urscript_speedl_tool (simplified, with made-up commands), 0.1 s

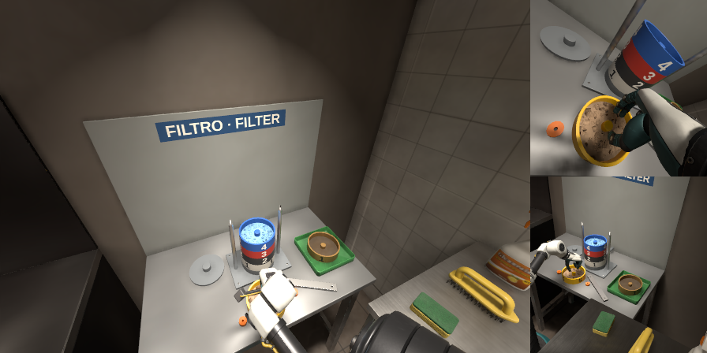R 3 716 390, 0 100 0, -16 0 99, 36, tips 15 21 124, 24 72 125, 6 73 125, -10 40 66, -21 39 60. Base. Camera 790, 0 52 85, 100 0 0

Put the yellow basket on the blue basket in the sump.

speedl(in_tool([0.000, 0.004, 0.021, 0.00, 0.00, 0.00]), a=5)
rq_move(159)
set_thumb([0.000, 0.000, 0.000])
set_index([0.000, 0.000, 0.000])
set_middle([0.000, 0.000, 0.000])
set_ring([0.000, 0.000, 0.000])
set_little([0.000, 0.000, 0.000])
set_base([0.000, 0.000, 0.00])
